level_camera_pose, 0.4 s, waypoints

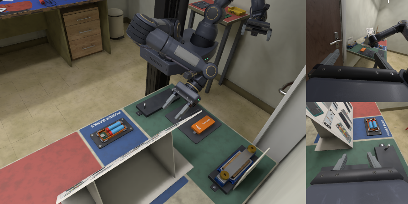R 122 624 599, -61 60 -51, -64 0 77, 63. L 541 444 978, -39 7 -92, -92 0 39, 110. Camera 690, 5 69 72, 100 -7 0
R531656400439560449436500577063 L635611495461507408408500539110

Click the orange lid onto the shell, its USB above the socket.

R572656399438559448436500577063
